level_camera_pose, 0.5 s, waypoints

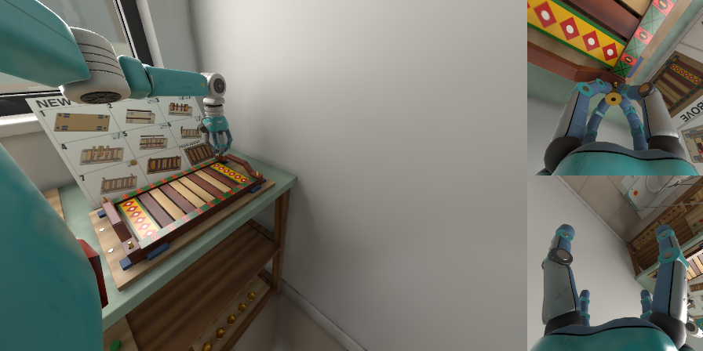R 291 -64 144, 0 100 0, -74 0 67, 126, tips 0 -73 123, 72 0 123, 0 72 123, -72 0 123. L -163 263 599, -1 100 -2, -85 -2 -53, 17, tips 0 12 121, 15 0 122, 0 -18 121, -15 0 122. Base. Head 42 32. Camera 330, 0 53 85, 100 0 0
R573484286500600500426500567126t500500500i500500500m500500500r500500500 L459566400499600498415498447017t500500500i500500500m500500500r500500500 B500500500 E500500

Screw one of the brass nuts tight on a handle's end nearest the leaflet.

L459567400499600499415498447002t500489494i481495489m501519490r519495489
